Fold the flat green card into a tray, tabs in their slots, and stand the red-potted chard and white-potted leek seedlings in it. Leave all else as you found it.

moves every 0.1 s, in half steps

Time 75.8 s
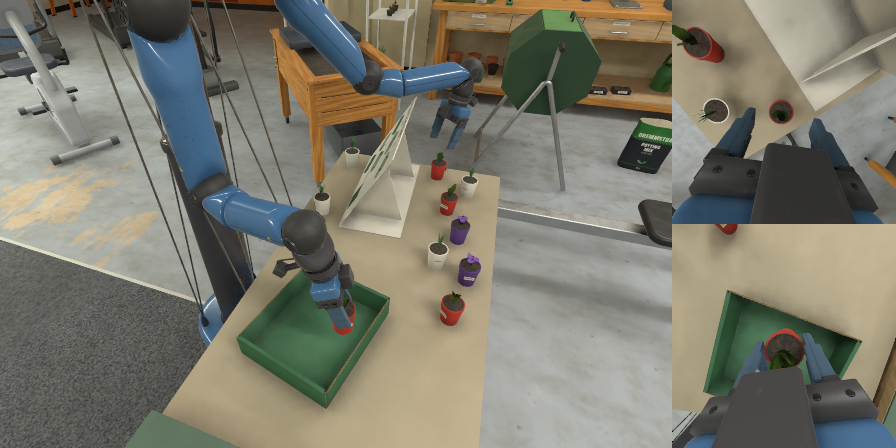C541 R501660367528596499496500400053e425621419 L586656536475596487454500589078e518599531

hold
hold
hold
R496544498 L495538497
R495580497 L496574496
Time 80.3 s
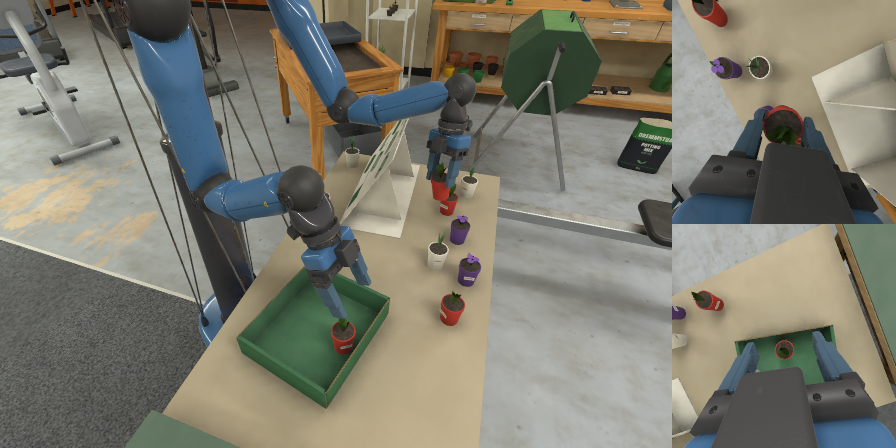C541 R505639359535590475444499417079e426621418 L564643456490597477440512579052e499609502

R511502470497522492500 L429502418501486512500
R507504477498514495500 L428504420503488513500
L427506421505488512500
R497502496500502500500 L425508422504486509500
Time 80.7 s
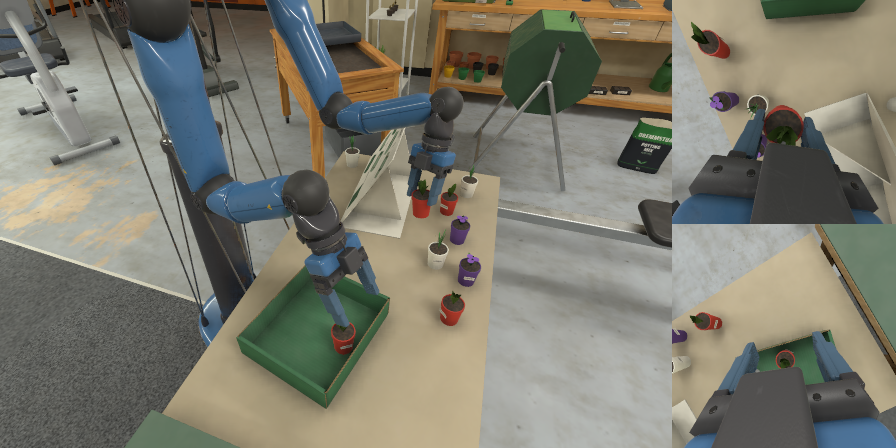C541 R507639355536588470435500424079e427621417 L549643438484596479431504572052e494609495

L422510423502486505500
L420512427499488502500
L421516429500488500500
L421520429500488500500
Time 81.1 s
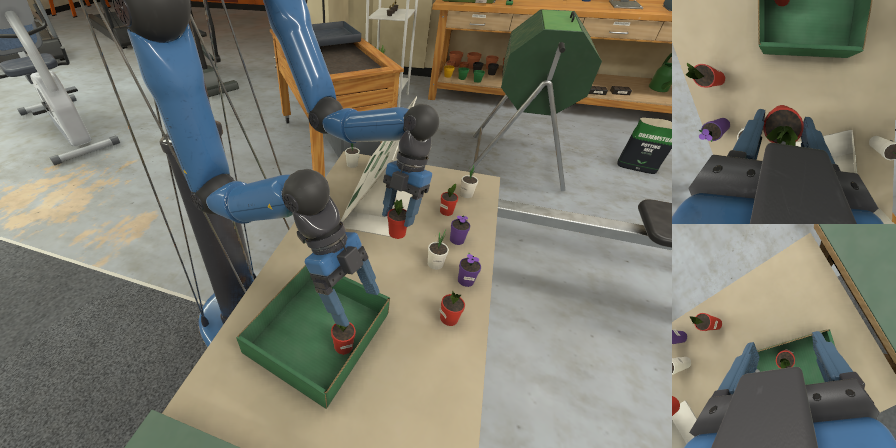C541 R507639355536588470435500424079e427621417 L532646422484596478424502565052e487610490

L421522429499490502500
L420524431499490502500
L421526434501490503500
L421530434501492503500
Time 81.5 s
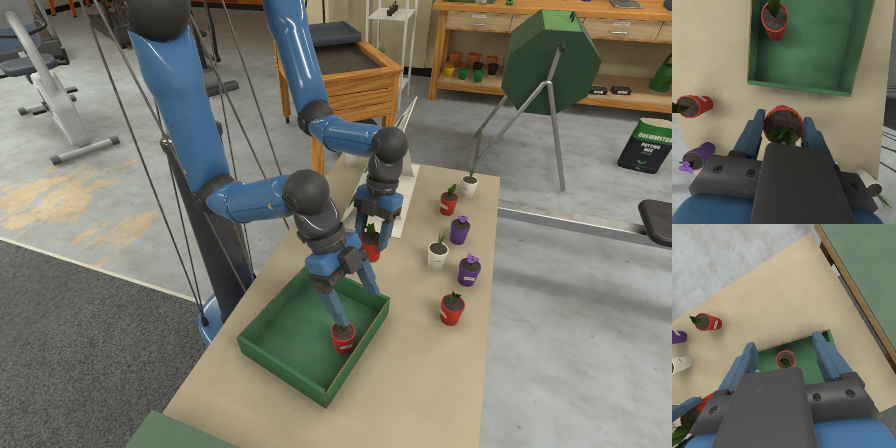C541 R507639355536588470435500424079e427621417 L514651407484596477419501559052e480610485

L421532434500492500500
L420532436500492500500
L423532439500494500500
L447522458
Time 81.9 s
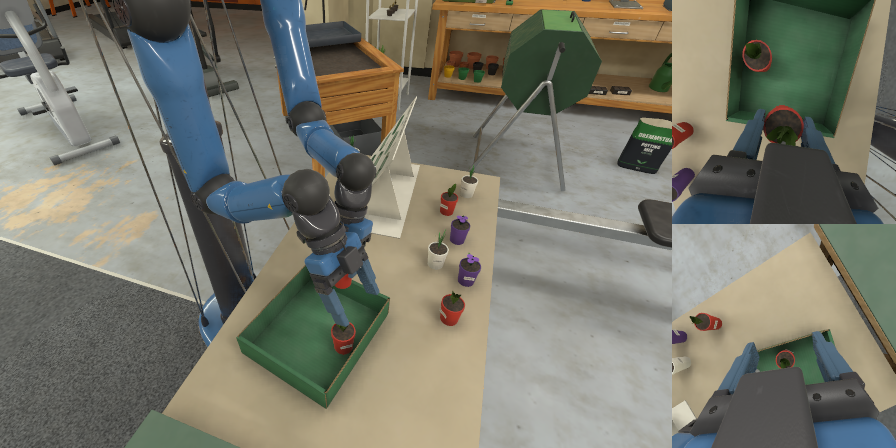C541 R507639355536588470435500424079e427621417 L497658393485596477416500554052e475608479

L479510483
hold
L500502500499498502500
hold
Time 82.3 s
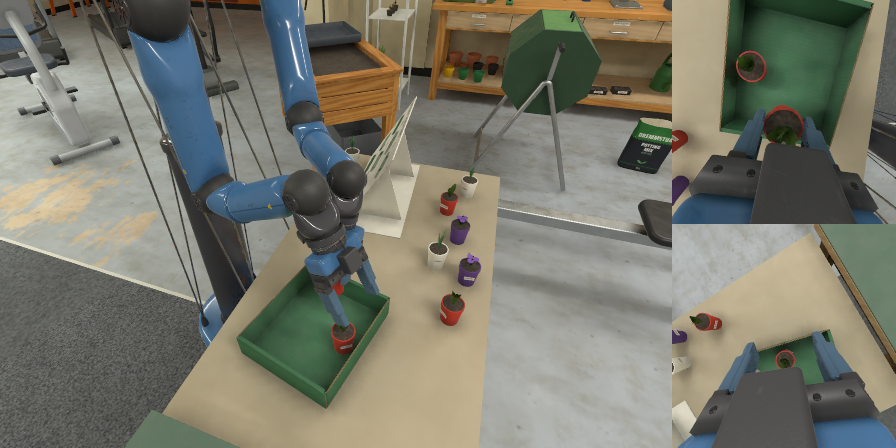C541 R507639355536588470435500424079e427621417 L495659391485596476416500554052e474607478

L499502497500500500500
hold
hold
hold
